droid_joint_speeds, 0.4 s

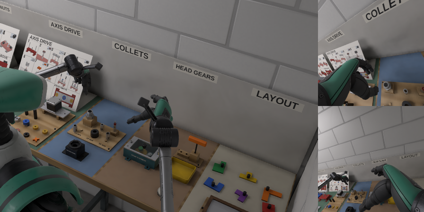R joints 55 57 -33 124 -93 46 -123, 431 -43 483, -4 85 -52, 94 21 27, 96, tips 15 -12 123, 21 106 124, 4 106 125, -13 107 122, -28 104 102. L joints 37 61 -25 87 33 -77 65, 551 508 218, 14 -4 -99, -60 -79 -5, 45, tips 15 -17 124, 23 -77 125, 6 -77 125, -10 -40 66, -22 -39 60. Torso joints 392. Base. Camera -178 -760 1148, 57 60 -57, 77 -63 10

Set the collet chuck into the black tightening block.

[0.00, 0.00, 0.00, 0.01, 0.00, 0.00, 0.00, 0.00, 0.000, 0.000, 0.000, 0.000, 0.000, 0.000, 0.000, 0.000, 0.000, 0.000, 0.000, 0.000, 0.000, 0.000, 0.000, 0.12, -0.31, -0.21, -0.47, -0.23, 0.06, -0.15, 0.53, 0.000, 0.000, 0.000, 0.000, 0.000, 0.000, 0.000, 0.000, 0.000, 0.000, 0.000, 0.000, 0.000, 0.000, 0.000, 0.000, 0.000, 0.000, 0.000]
